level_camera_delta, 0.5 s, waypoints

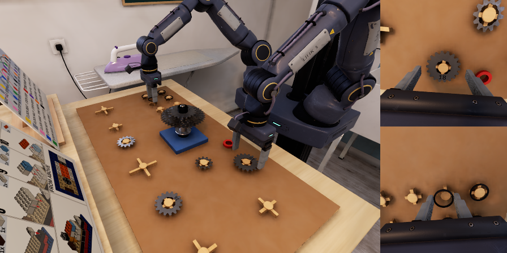R -169 431 869, 0 100 0, -56 0 83, 41. L 174 428 480, 0 100 0, -56 0 83, 91. Base. Camera 482, 0 56 83, 100 0 0

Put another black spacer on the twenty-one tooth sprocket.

R589407343500490500461 L500500500500500500500 B500500500
